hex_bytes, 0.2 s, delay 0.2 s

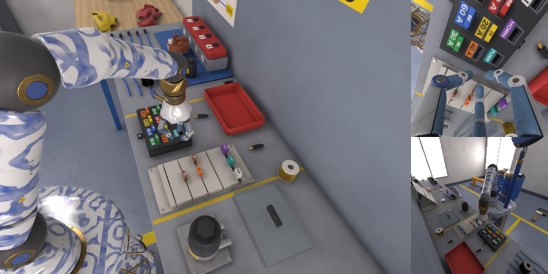R -60 588 493, 2 100 1, 92 -2 38, 28, tips 0 -22 147, 19 11 146, -19 11 147. Camera 677, 4 77 63, 100 -5 0

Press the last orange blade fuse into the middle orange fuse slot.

603879829800800800CE6800800800800800800800800800
